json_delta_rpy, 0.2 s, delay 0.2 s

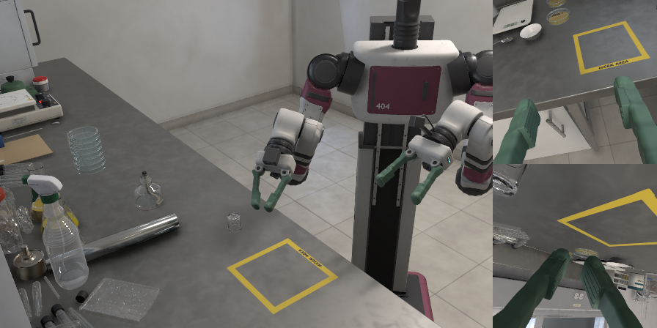R 505 -324 994, 78 -18 -59, 23 97 0, 14. L 505 -33 1054, 62 -61 -49, -70 -71 0, 76. Camera 1416 -149 1597, -86 -19 -47, -19 98 -6

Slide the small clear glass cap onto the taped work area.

{"right": {"position": {"x": -26.3, "y": -14.7, "z": -17.5}, "rotation": {"roll": 0.1, "pitch": -0.2, "yaw": -6.3}, "grip": 0.72}, "left": {"position": {"x": 0.0, "y": 0.1, "z": 0.0}}}
